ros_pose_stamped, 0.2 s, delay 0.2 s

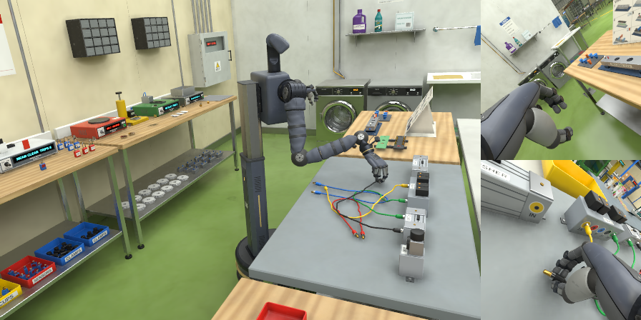R 362 -544 26, 1 0 -100, 28 -96 0, 10, tips 15 34 124, 24 59 125, 5 60 125, -9 40 60, -21 40 55. L 489 408 244, 32 14 -94, -81 -47 -35, 33, tips 15 -23 124, 23 -71 125, 6 -70 126, -10 -40 66, -21 -39 59. Base. Camera -712 -2030 778, 24 91 -33, 96 -28 -8
right_pose: {position: {x: 0.3624, y: -0.5436, z: 0.0256}, orientation: {x: 0.990, y: 0.141, z: 0.003, w: 0.002}}
right_gripper: {position: 0.0101}
right_thumb: {thumb_x: 0.0153, thumb_y: 0.0342, thumb_z: 0.1240}
right_index: {index_x: 0.0236, index_y: 0.0588, index_z: 0.1247}
right_middle: {middle_x: 0.0052, middle_y: 0.0598, middle_z: 0.1251}
right_ring: {ring_x: -0.0095, ring_y: 0.0401, ring_z: 0.0603}
right_little: {little_x: -0.0210, little_y: 0.0398, little_z: 0.0548}
left_pose: {position: {x: 0.4894, y: 0.4082, z: 0.2437}, orientation: {x: -0.852, y: 0.492, z: -0.106, w: 0.145}}
left_gripper: {position: 0.0327}
left_thumb: {thumb_x: 0.0150, thumb_y: -0.0228, thumb_z: 0.1245}
left_index: {index_x: 0.0235, index_y: -0.0705, index_z: 0.1253}
left_middle: {middle_x: 0.0064, middle_y: -0.0703, middle_z: 0.1257}
left_ring: {ring_x: -0.0100, ring_y: -0.0402, ring_z: 0.0660}
left_little: {little_x: -0.0211, little_y: -0.0393, little_z: 0.0595}
base: {forward: 0.0000, left: 0.0000, turn_left: 0.000}

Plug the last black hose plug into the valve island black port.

right_pose: {position: {x: 0.3380, y: -0.5723, z: 0.1012}, orientation: {x: 0.995, y: 0.094, z: 0.014, w: 0.026}}
right_gripper: {position: 0.0000}
right_thumb: {thumb_x: 0.0180, thumb_y: 0.0619, thumb_z: 0.1122}
right_index: {index_x: 0.0216, index_y: 0.0458, index_z: 0.1207}
right_middle: {middle_x: 0.0052, middle_y: 0.0472, middle_z: 0.1193}
right_ring: {ring_x: -0.0095, ring_y: 0.0406, ring_z: 0.0576}
right_little: {little_x: -0.0211, little_y: 0.0408, little_z: 0.0524}
left_pose: {position: {x: 0.4891, y: 0.4085, z: 0.2437}, orientation: {x: -0.852, y: 0.492, z: -0.106, w: 0.145}}
left_gripper: {position: 0.0324}
left_thumb: {thumb_x: 0.0150, thumb_y: -0.0229, thumb_z: 0.1245}
left_index: {index_x: 0.0235, index_y: -0.0708, index_z: 0.1254}
left_middle: {middle_x: 0.0064, middle_y: -0.0702, middle_z: 0.1257}
left_ring: {ring_x: -0.0101, ring_y: -0.0402, ring_z: 0.0660}
left_little: {little_x: -0.0216, little_y: -0.0394, little_z: 0.0589}
